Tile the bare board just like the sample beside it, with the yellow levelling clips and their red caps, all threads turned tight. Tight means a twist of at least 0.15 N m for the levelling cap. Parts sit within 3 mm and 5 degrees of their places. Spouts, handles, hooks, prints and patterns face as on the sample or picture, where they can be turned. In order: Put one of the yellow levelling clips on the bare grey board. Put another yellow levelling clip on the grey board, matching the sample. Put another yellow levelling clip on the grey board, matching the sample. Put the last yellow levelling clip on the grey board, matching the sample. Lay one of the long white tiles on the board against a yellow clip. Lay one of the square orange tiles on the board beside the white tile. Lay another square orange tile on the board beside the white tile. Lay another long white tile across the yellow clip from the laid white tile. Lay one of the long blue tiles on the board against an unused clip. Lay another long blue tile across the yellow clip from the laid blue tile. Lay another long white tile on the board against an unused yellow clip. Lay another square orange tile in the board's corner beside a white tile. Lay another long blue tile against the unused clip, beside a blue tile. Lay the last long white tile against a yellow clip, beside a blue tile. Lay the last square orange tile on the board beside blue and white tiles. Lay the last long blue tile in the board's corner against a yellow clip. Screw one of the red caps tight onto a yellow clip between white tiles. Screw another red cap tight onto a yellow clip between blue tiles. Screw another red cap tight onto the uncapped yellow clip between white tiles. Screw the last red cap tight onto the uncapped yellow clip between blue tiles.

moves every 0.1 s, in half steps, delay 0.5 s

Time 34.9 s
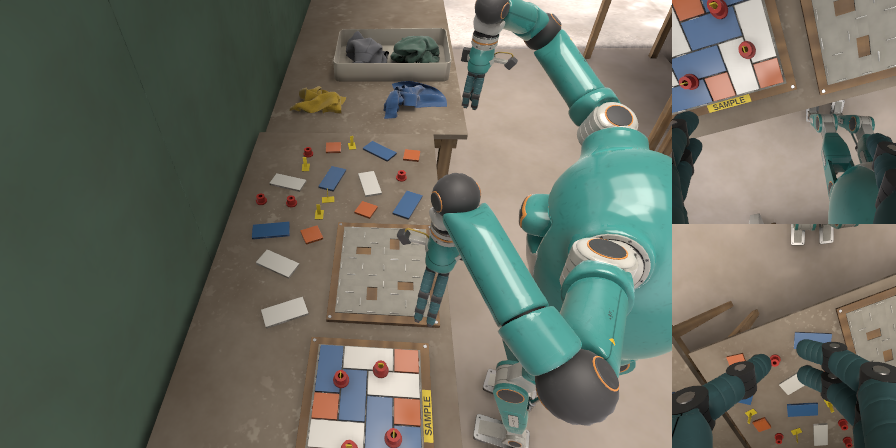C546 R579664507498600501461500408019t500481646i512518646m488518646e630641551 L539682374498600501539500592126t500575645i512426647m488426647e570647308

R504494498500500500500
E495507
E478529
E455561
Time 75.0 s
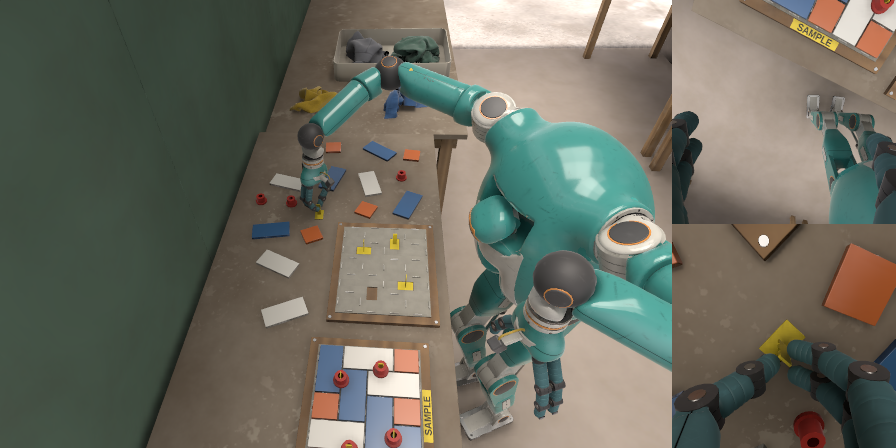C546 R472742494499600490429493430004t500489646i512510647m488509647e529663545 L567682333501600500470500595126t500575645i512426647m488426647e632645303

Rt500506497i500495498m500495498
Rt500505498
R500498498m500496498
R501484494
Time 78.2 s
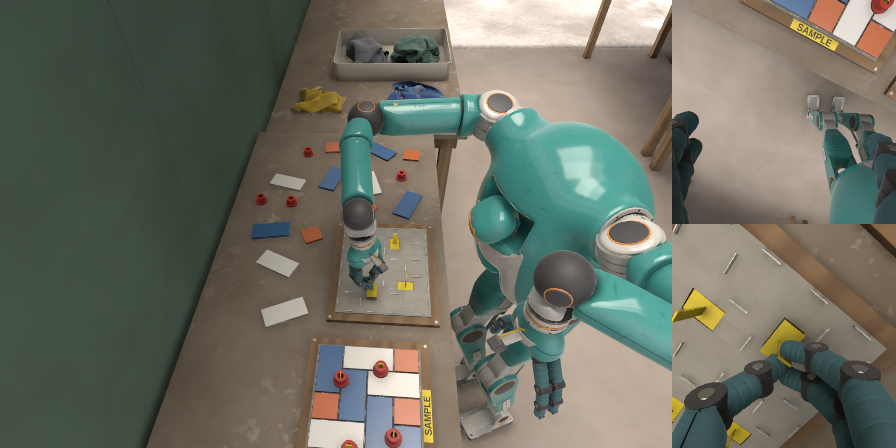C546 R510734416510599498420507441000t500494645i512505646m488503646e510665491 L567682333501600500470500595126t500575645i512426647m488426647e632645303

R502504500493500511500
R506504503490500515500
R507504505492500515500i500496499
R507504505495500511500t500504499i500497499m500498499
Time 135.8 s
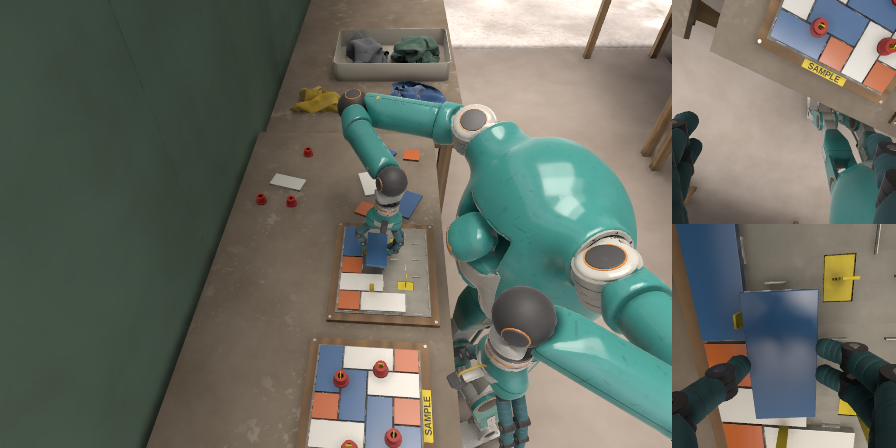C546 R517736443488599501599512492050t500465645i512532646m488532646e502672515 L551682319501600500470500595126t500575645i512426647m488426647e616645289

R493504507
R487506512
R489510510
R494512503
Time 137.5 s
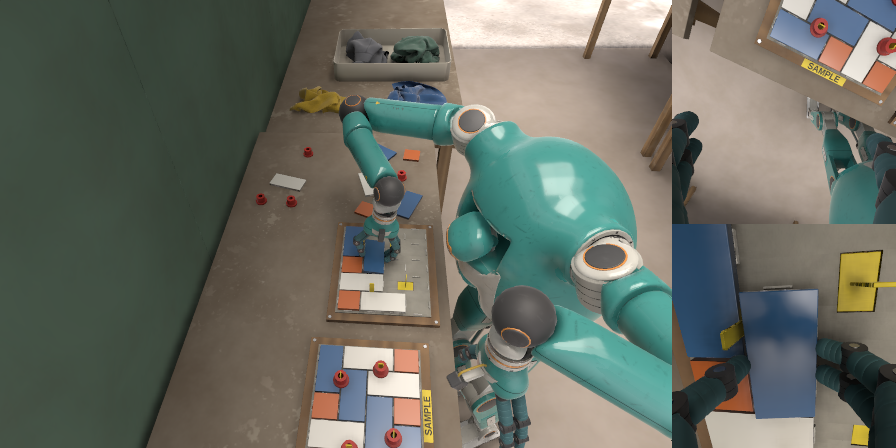C546 R515743445487599501599513492050t500465646i512532647m488532646e504676516 L551682319501600500470500595126t500575645i512426647m488426647e616645289

R488456516500518498500
R472456534498528498500
R459464552500534498500
R452476563500536498500
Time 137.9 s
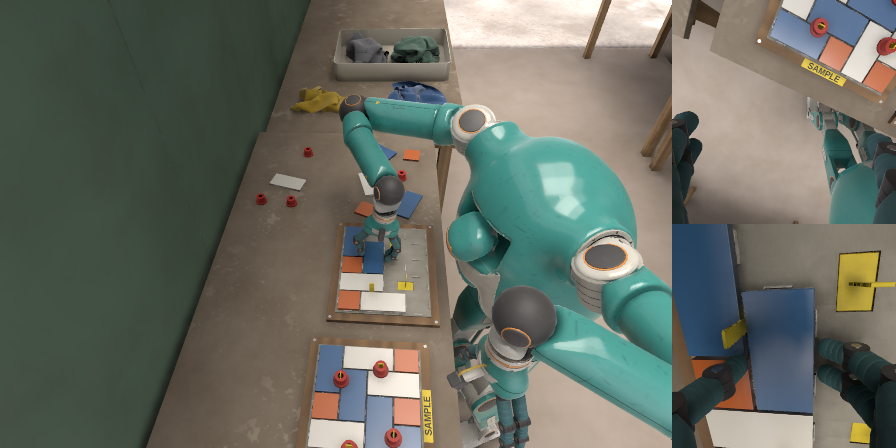C546 R515742445487599501599513492056t500462646i512535647m488535646e504676516 L551682319501600500470500595126t500575645i512426647m488426647e616645289

R448484565500538498500
R448490565499538496500
R448494563498538498500
R448496565498538498500
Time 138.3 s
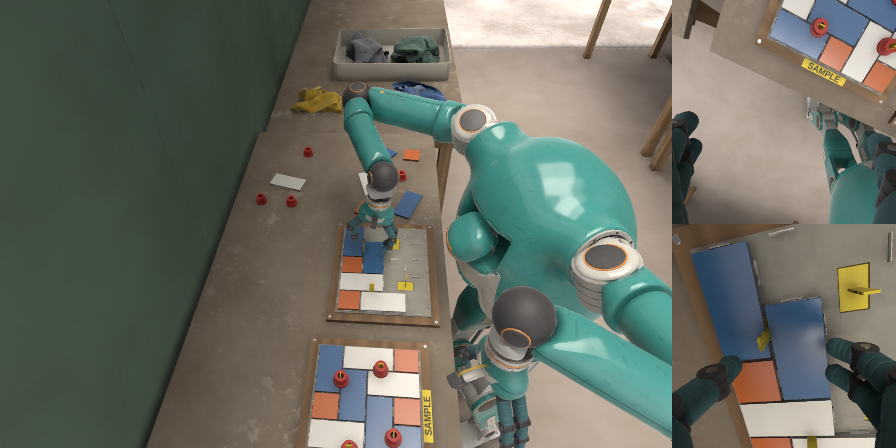C546 R511733450488599502597512477066t500458646i512541647m488541646e506669521 L551682319501600500470500595126t500575645i512426647m488426647e616645289

R448498567500536498500
R448500567500536498500
R448500565498536498500
R448500565498538500500
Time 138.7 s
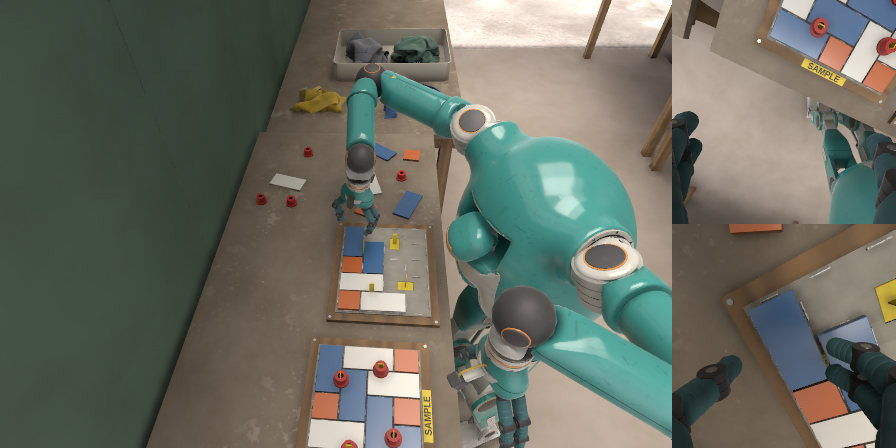C546 R499730464492600504586509451066t500458646i512541647m488541646e515663534 L551682319501600500470500595126t500575645i512426647m488426647e616645289

R448500565498538500500
R448500565500538498500
R448498565500536498500
R448500567498536500500
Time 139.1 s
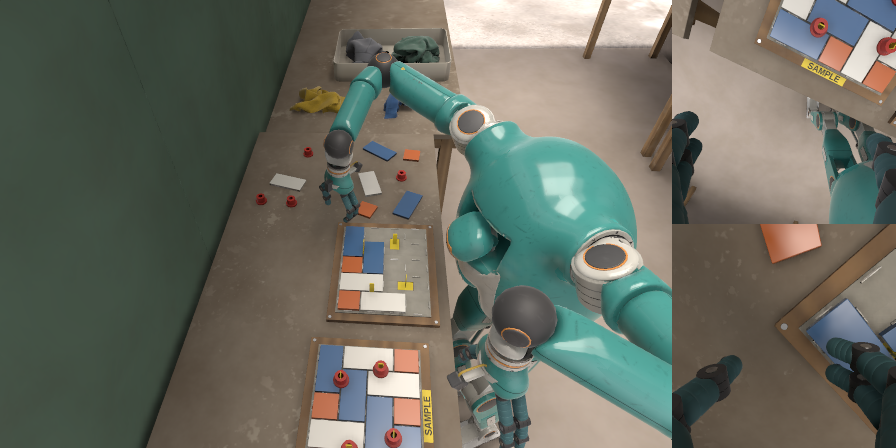C546 R488730479495600505570507428066t500458646i512541647m488541646e524659541 L551682319501600500470500595126t500575645i512426647m488426647e616645289

R448500567498538500500e504492501
R448500565498538500500e498500498
R448500563498536500500e494508497
R450508565498536500500e489508493
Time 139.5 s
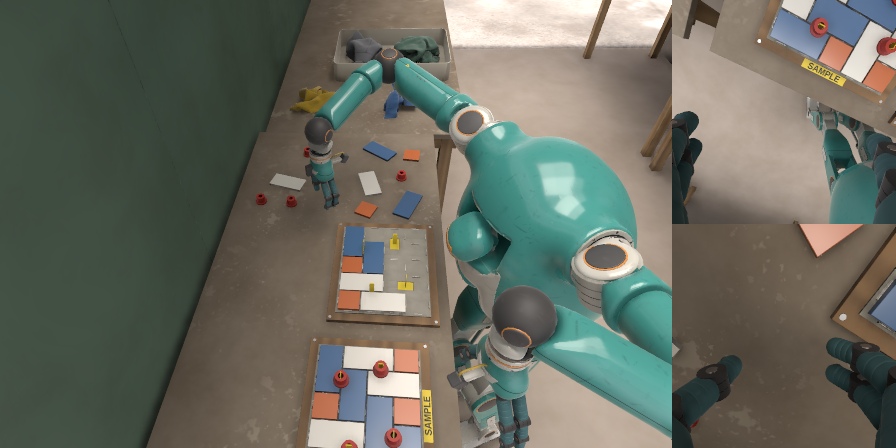C546 R477730493498600505546505412066t500458646i512541647m488541646e528657544 L551682319501600500470500595126t500575645i512426647m488426647e616645289

R448508565498538500500e489508491
R448510565498538500500e482518488
R452520563498538500500
R452528561498536502500
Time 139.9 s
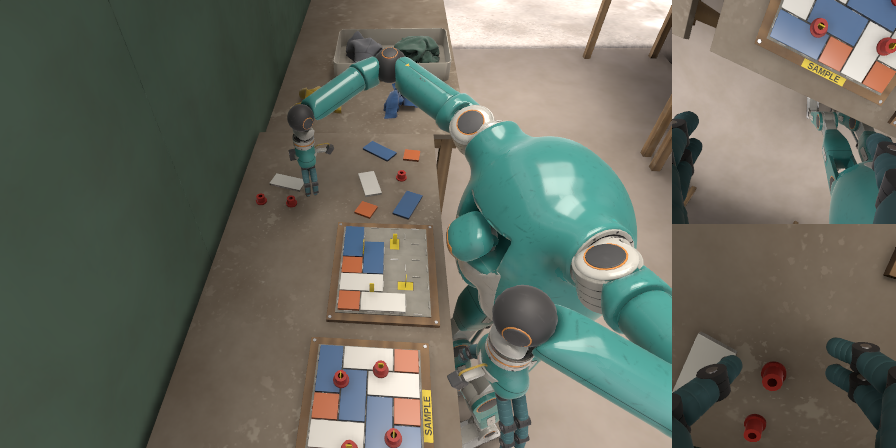C546 R465730507500600503520503402066t500458646i512541647m488541646e528657544 L551682319501600500470500595126t500575645i512426647m488426647e616645289

R457534554500534502500
R471542538500530502500
R483542522500522502500
R493526509500512502500
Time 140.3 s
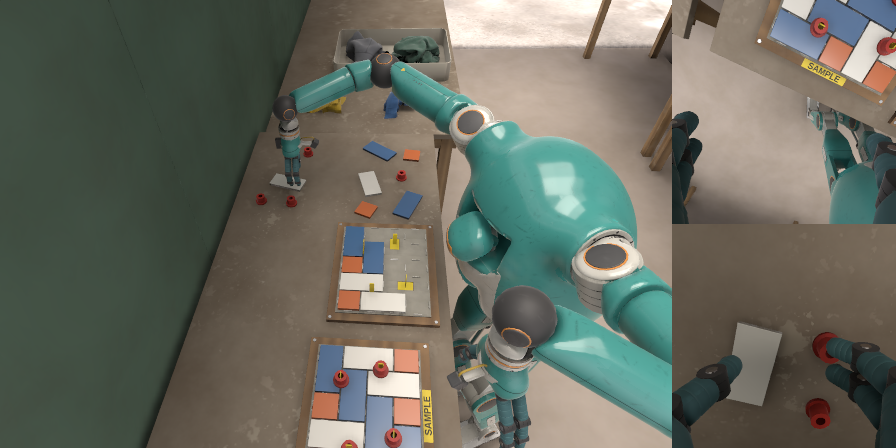C546 R454732521501600501492501400066t500458646i512541647m488541646e525660542 L551682319501600500470500595126t500575645i512426647m488426647e616645289

R498510502
hold
R500500500500500500500
hold
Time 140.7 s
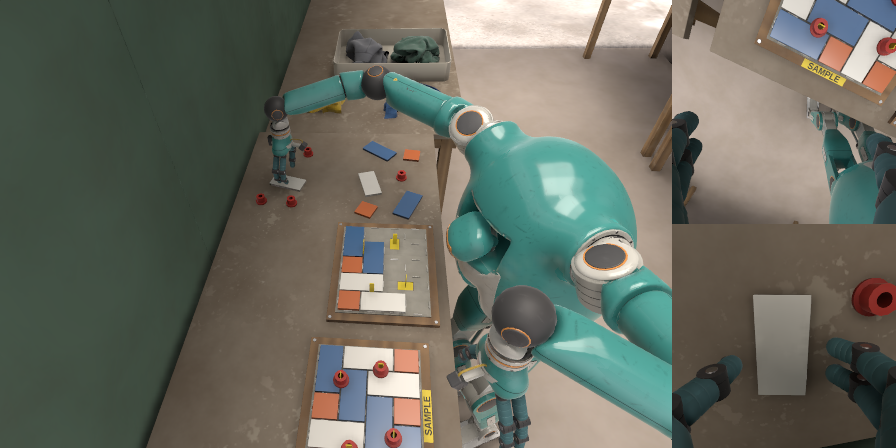C546 R446740531500600499468500405066t500458646i512541647m488541646e520667538 L551682319501600500470500595126t500575645i512426647m488426647e616645289

Rt500501500i500499500m500499500
R500510500t500504500i500497500m500497500
R500520500498500500500t500501500i500500499m500499500
R500526500t500504500i500497500m500497500
R498526498t500499500i500500499m500500501
R498522498i500500501m500501500
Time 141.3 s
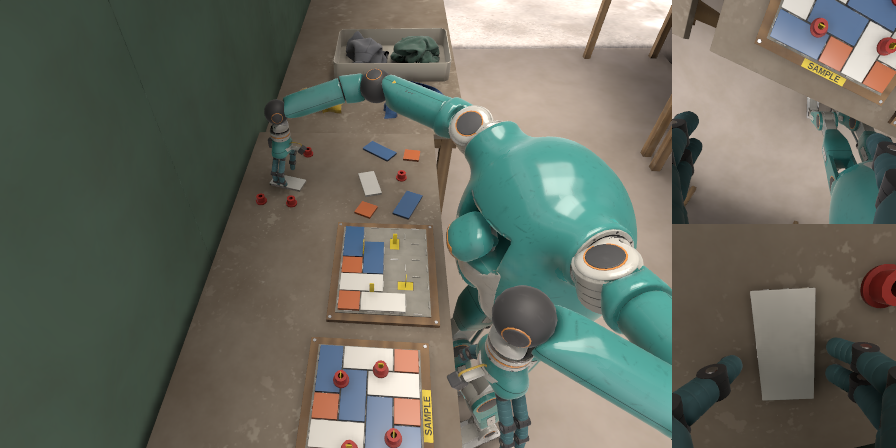C546 R446743532500600499465499406066t500458646i512541647m488541646e519669538 L551682319501600500470500595126t500575645i512426647m488426647e616645289

R500514500i500501500m500501500
hold
hold
hold
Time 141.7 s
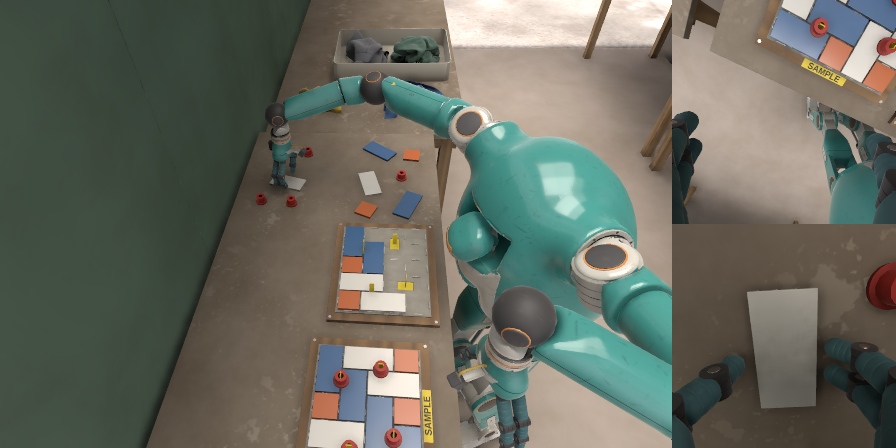C546 R446746532500600498465499406062t500460646i512540646m488539646e518670537 L551682319501600500470500595126t500575645i512426647m488426647e616645289

Rt500505500i500495500m500495500
hold
Ri500495500
Rt500505500i500495500m500495500
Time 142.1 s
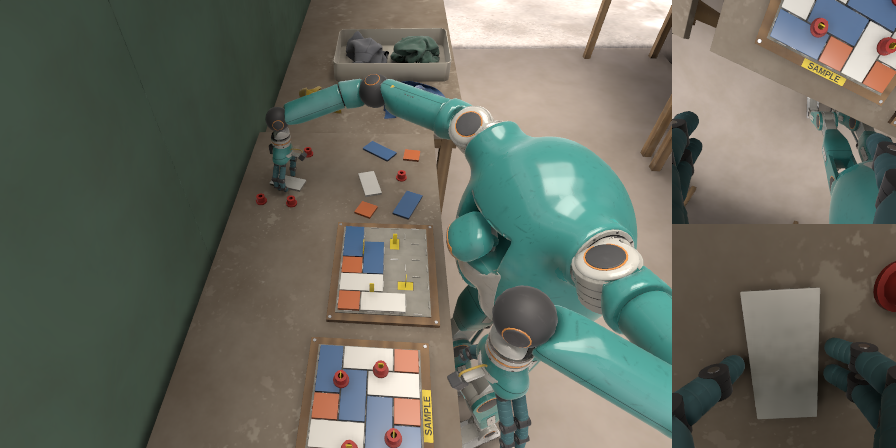C546 R445749532500600499465498406062t500460646i512540647m488539647e518672537 L551682319501600500470500595126t500575645i512426647m488426647e616645289

Rt500505500i500495500m500495500
Rt500505500i500501500m500495500
Rt500505500i500501500m500495500
Rt500501500i500499500m500499500
Rt500504499i500496500m500497500
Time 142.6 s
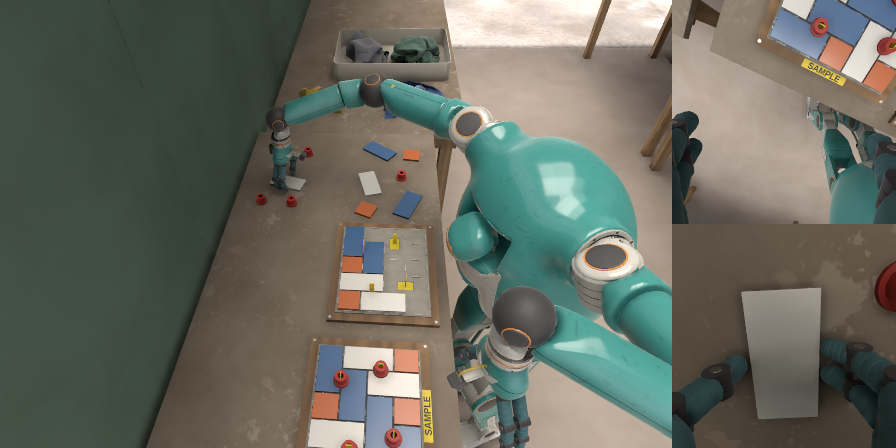C546 R445749532500600499465499406056t500462646i512536647m488536647e518672537 L551682319501600500470500595126t500575645i512426647m488426647e616645289

Rt500508498i500493499m500494499
Rt500510498i500493499m500493499
hold
Ri500493499m500493499
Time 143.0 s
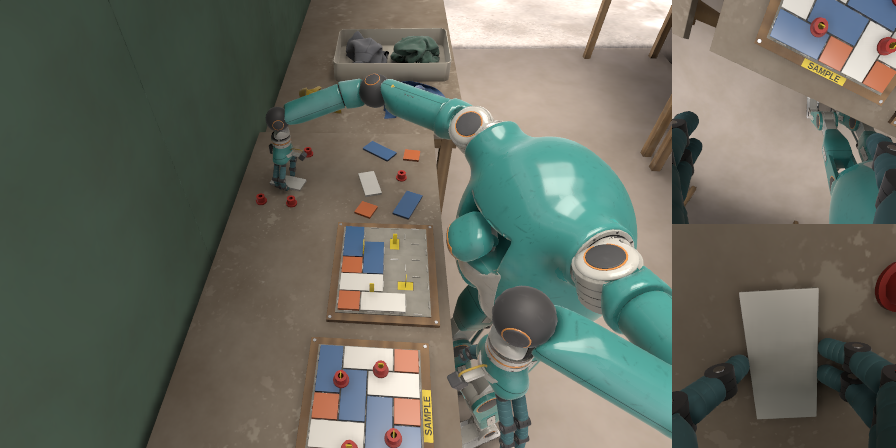C546 R445749532500600499465499406052t500464646i512533647m488533647e518672537 L551682319501600500470500595126t500575645i512426647m488426647e616645289

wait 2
R500490500
R502474500
R502452498500498500500
R505438491500496500500
R511430478500494498500
R517428463500494498500e515458510
R527446444500494500500
R537468428500494500500
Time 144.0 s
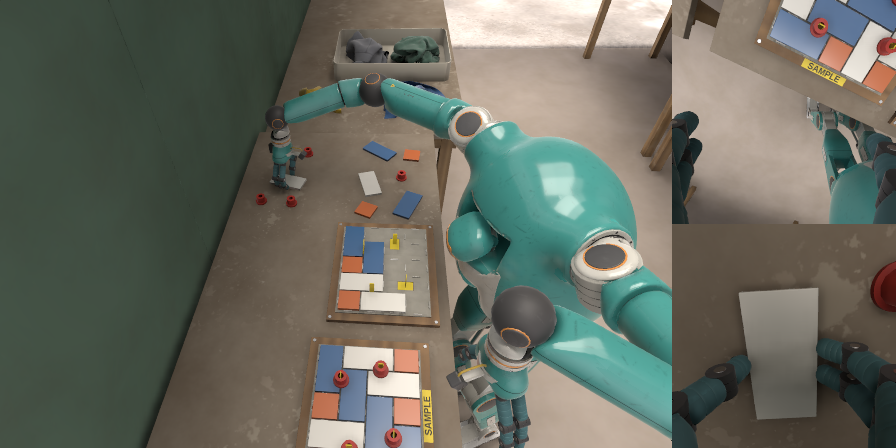C546 R445747532500600498465499406050t500465645i512533647m488533646e518671537 L551682319501600500470500595126t500575645i512426647m488426647e616645289

R537486427
R532496435500496498500
R527502448500496498500
R521500461498496500500
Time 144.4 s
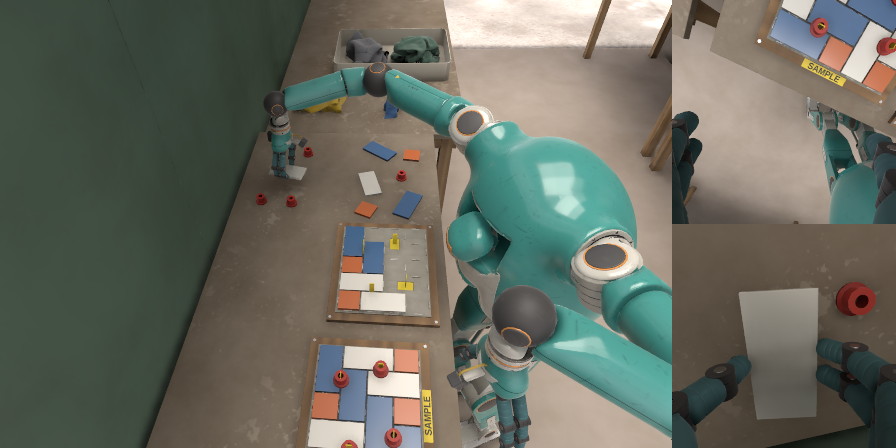C546 R448732527500600499469499405050t500465645i512533647m488533646e521663539 L551682319501600500470500595126t500575645i512426647m488426647e616645289

R511500478
hold
hold
hold
